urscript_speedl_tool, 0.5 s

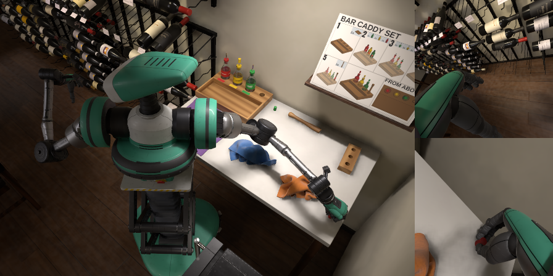R 507 1144 539, 0 100 2, 91 1 -40, 6, tips 15 36 124, 23 56 125, 6 59 125, -10 43 55, -22 42 51. L -659 966 1109, 0 100 0, -3 0 -100, 96, tips 15 12 123, 21 -106 124, 4 -106 125, -13 -107 122, -28 -104 102. Base. Camera 1169, -1 77 64, 100 1 0

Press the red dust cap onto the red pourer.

speedl(in_tool([0.002, 0.001, -0.063, 0.00, 0.00, -0.01]), a=5) # right
rq_move(255) # right
set_thumb([0.000, 0.000, 0.000]) # right
set_index([0.000, 0.000, 0.000]) # right
set_middle([0.000, 0.000, 0.000]) # right
set_ring([0.000, 0.000, 0.000]) # right
set_little([0.000, 0.000, 0.000]) # right
speedl(in_tool([0.000, 0.000, 0.000, 0.00, 0.00, 0.00]), a=5) # left
rq_move(0) # left
set_thumb([0.000, 0.000, 0.000]) # left
set_index([0.000, 0.000, 0.000]) # left
set_middle([0.000, 0.000, 0.000]) # left
set_ring([0.000, 0.000, 0.000]) # left
set_little([0.000, 0.000, 0.000]) # left
set_base([0.000, 0.000, 0.000])
